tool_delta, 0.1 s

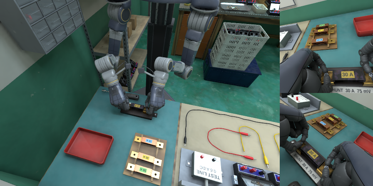R -63 594 416, 37 93 5, 13 0 -99, 0, tips 18 36 106, 19 57 108, 7 44 68, -9 40 61, -21 40 55. L 31 593 389, -37 93 -4, -12 0 99, 0, tips 18 -36 106, 18 -56 108, 7 -43 68, -10 -40 60, -21 -40 55. Base. Camera 633, 0 77 64, 100 0 0

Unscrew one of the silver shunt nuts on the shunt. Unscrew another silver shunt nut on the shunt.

R500500500508500479500t500507497i501493497m500500497r500500497l500500499 L500500501509500479500t500493497i502508496m500500497r500499497l500500499 B500500500
